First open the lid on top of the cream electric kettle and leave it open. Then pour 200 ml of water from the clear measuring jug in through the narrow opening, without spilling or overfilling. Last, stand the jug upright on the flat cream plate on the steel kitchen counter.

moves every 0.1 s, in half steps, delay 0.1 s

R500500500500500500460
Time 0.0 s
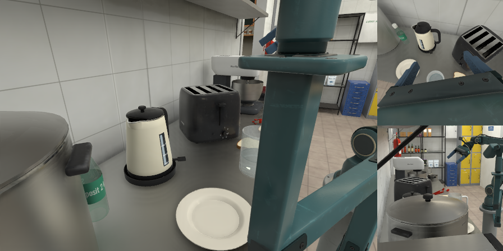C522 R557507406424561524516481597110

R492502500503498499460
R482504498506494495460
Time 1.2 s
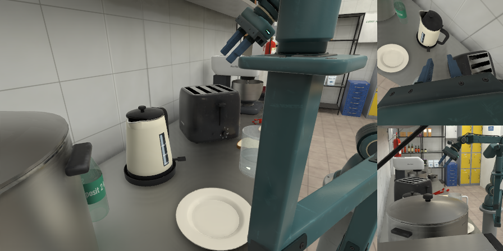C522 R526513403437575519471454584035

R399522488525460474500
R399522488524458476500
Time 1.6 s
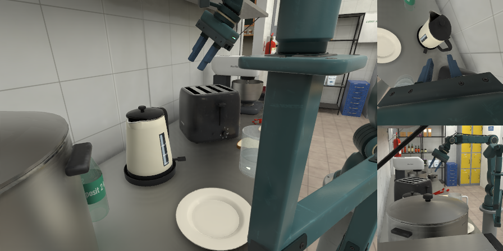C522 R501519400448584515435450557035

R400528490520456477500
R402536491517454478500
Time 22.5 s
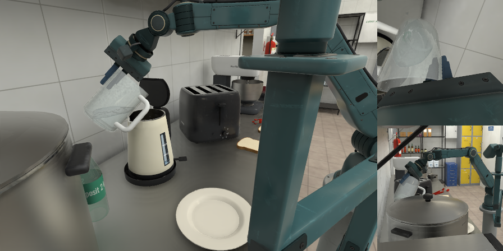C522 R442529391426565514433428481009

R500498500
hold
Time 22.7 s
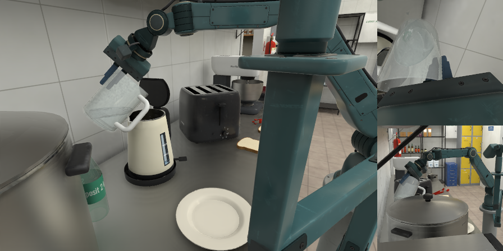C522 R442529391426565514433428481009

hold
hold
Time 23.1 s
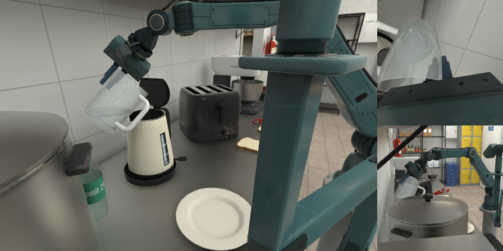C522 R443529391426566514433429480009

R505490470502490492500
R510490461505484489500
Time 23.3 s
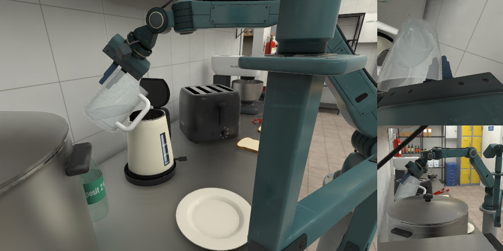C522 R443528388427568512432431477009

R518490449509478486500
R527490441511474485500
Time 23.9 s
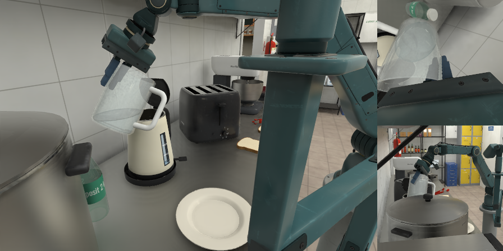C522 R453527371438579502432448449009

R555512458514468488500
R556516463514468488500
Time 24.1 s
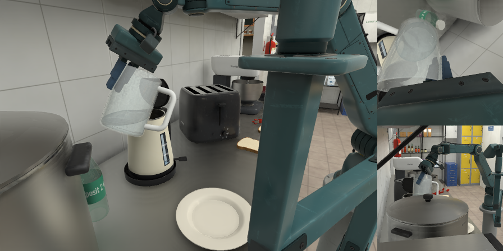C522 R459529366442581499437454438009

R556518467514468490500
R558520470514470490500
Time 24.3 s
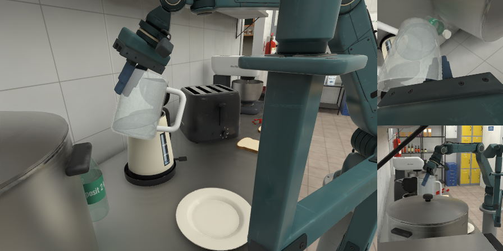C522 R465531362445584496443459429009

R557520472516470490500
R554522473515468492500
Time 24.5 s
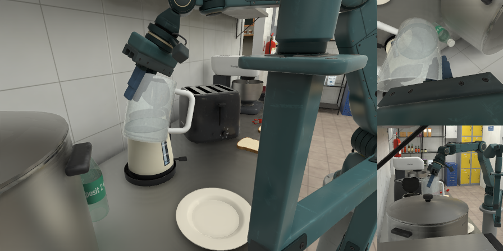C522 R471533359449586495450466420009

R556524475517468493500
R556524475516468495500
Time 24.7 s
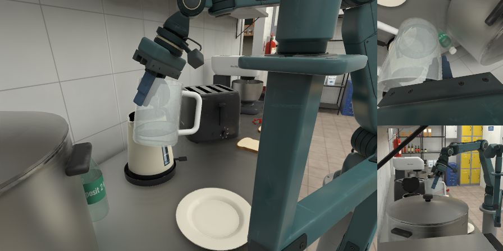C522 R476535357451587494458470414009

R555524477516470495500
R555526479516468495500
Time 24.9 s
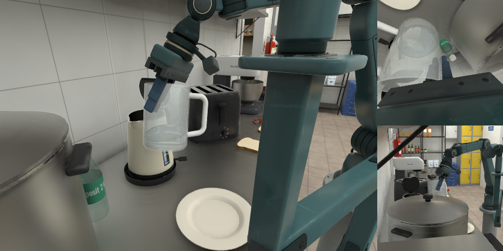C522 R483539354453588494470478407009

R552528481518468497500
R552528481517468499500
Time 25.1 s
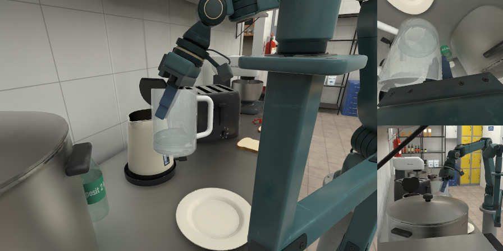C522 R487541352454589494479482404009

R552528481517468499500
R552530481517468499500
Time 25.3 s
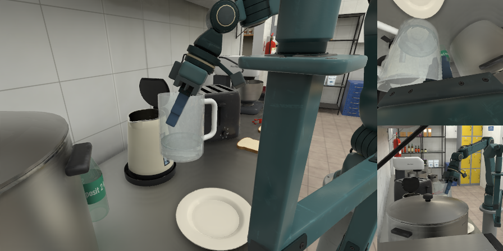C522 R494546349455589494494490401009

R551530478515468500500
R549532476512468502500
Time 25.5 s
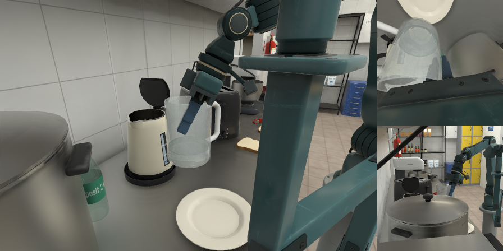C522 R500549347456589493507495400009

R549534476508466500500
R553536472504464499500
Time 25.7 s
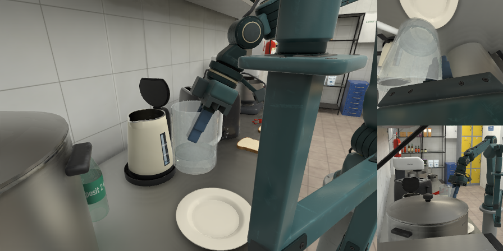C522 R504552345456589491516498401009

R551538470503464499500
R549540469503466499500
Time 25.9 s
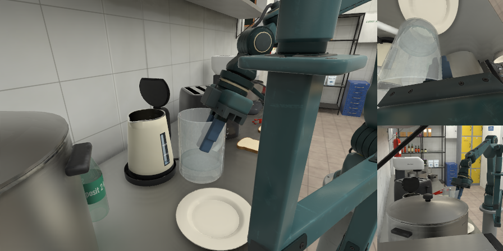C522 R510556342457589486529499404009

R547548471502466501500
R542554471502466501500
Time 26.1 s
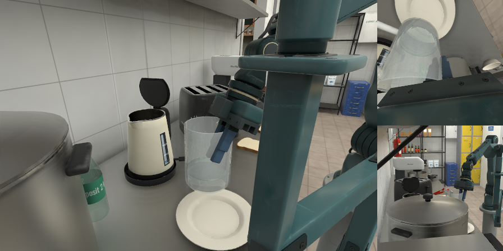C522 R516563337460589479545499411009

R532558478503476499500
R521556486503488499500
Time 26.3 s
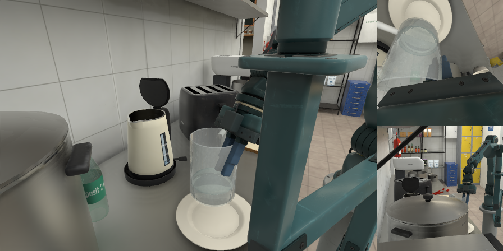C522 R519569335462589475553499415009

R511542491
R503524497
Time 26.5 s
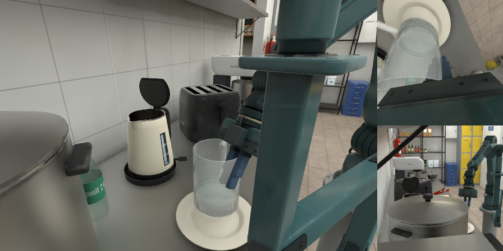C522 R521575334463589475555499417009

R500510500
hold
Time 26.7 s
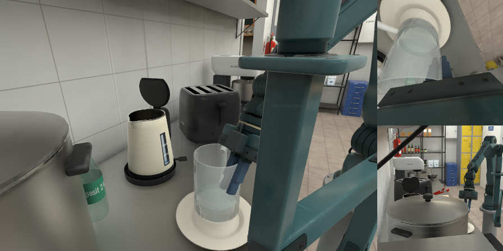C522 R521576334463590475555499416009

R499498502502500501500
hold
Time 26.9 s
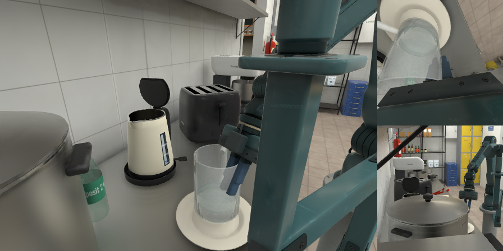C522 R521576334463590475555499416009

hold
R500506500502500501500
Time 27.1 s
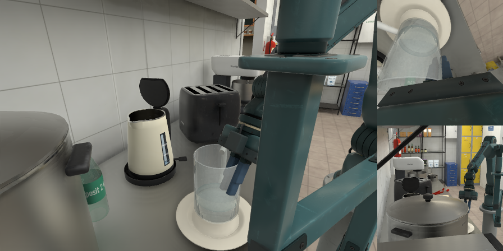C522 R521576334463590475555499417009

R500516500
R502522501
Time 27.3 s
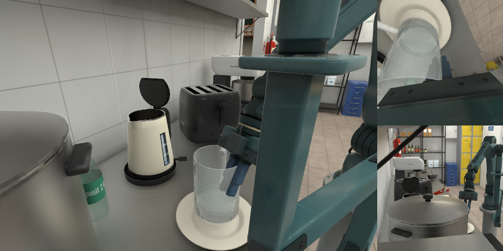C522 R521578334463590475555500417009

R502524501
R499518502
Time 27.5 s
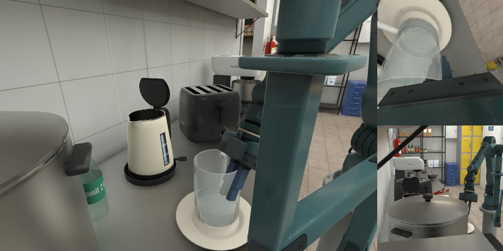C522 R521581334463590475555499417009

R499514502
R500510500
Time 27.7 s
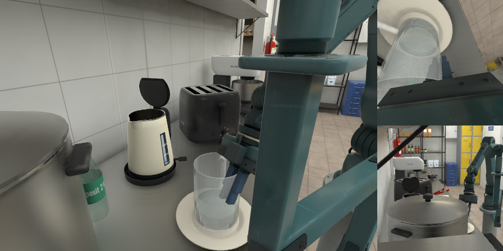C522 R521583334463590475555499417009

R500506500
R500502500502500501500
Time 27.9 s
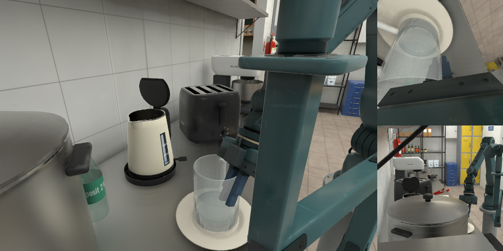C522 R521584334463590475555500417009

R502500501
hold
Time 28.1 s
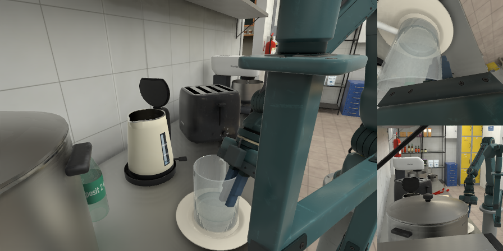C522 R521584334463590476555500417009

hold
R500502500500500500530
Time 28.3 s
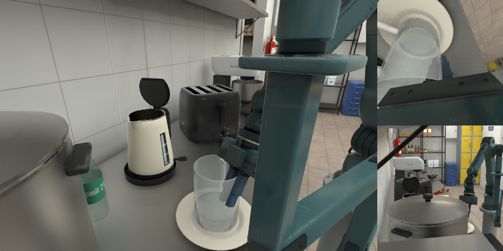C522 R521584334463590476555500417009

hold
hold
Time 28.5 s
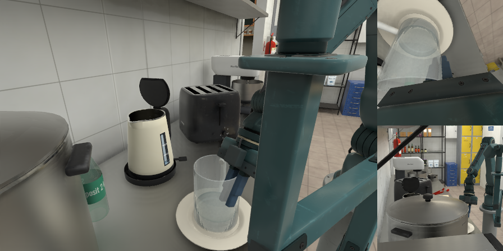C522 R521584334463590476555500417022

hold
hold
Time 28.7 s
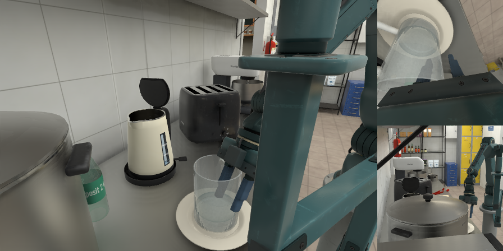C522 R521584334463590476555500417039

hold
R500498500
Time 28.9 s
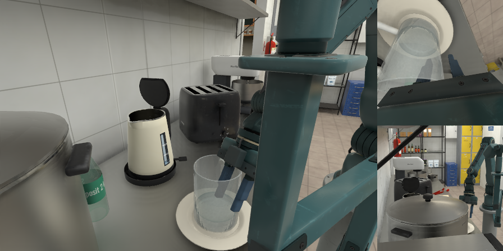C522 R521584334463590476555500417039

R503492503
R507484504
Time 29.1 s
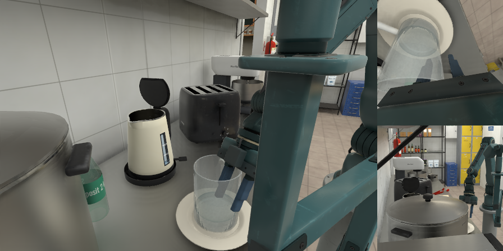C522 R521583334463590476555500417039

R512468508
R519452512
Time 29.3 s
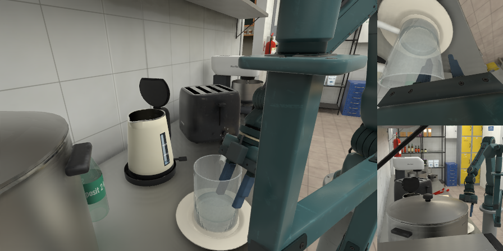C522 R522581334463590476555500417039

R522438515
R526430517
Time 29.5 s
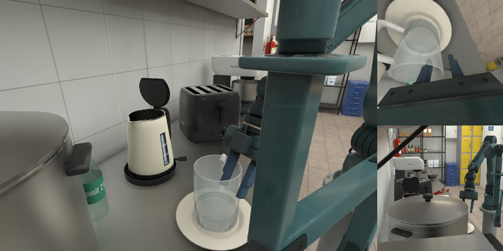C522 R525573336463590476555500417039

R526428517
R522428515
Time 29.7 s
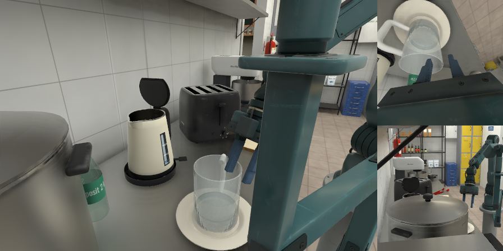C522 R527567338463590476555500417039

R519434514
R517444512
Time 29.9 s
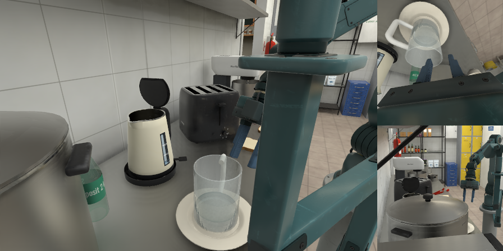C522 R530558340463590476555500417039

R512460508
R507476504
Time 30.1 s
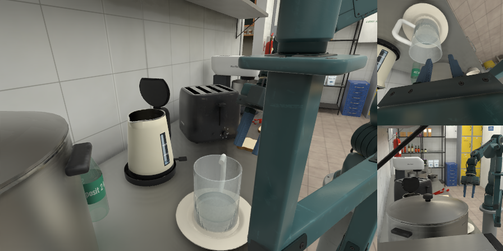C522 R532553341463590476555500417039

R502488501
hold
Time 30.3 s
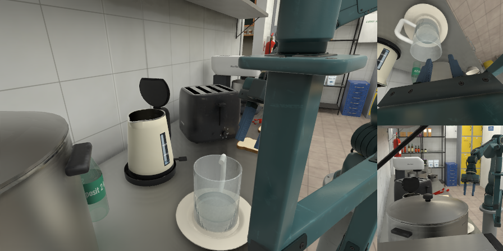C522 R532552341463590476555500417039

R500500500
hold
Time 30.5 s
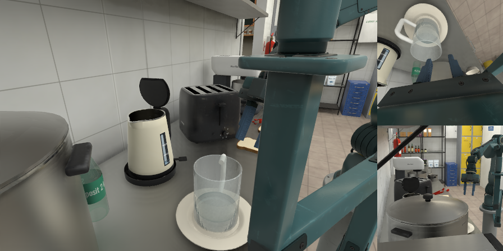C522 R532552341463590476555500417039

hold
hold
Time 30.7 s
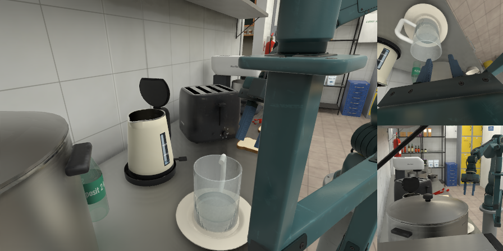C522 R532552341463590476555500417039

hold
hold
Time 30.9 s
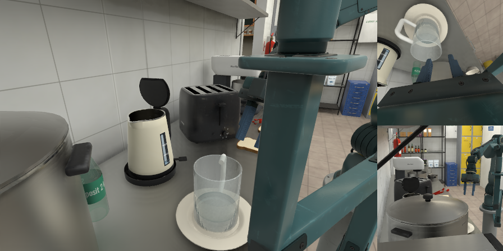C522 R532552341463590476555500417039

hold
hold
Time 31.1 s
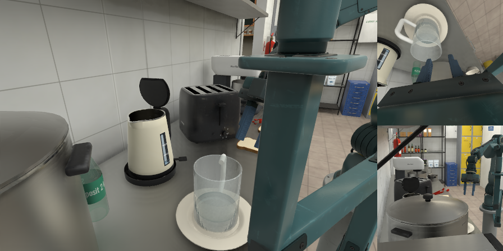C522 R532552341463590476555500417039

hold
hold
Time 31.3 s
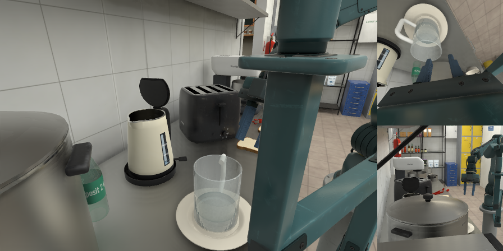C522 R532552341463590476555500417039

hold
hold
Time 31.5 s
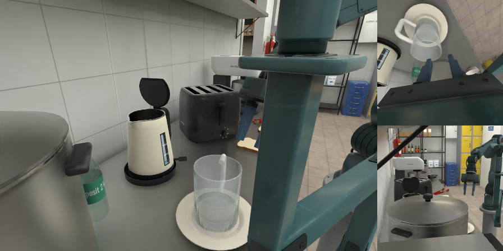C522 R532552341463590476555500417039

hold
hold
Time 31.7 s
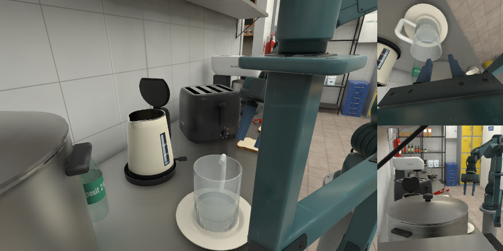C522 R532552341463590476555500417039

done
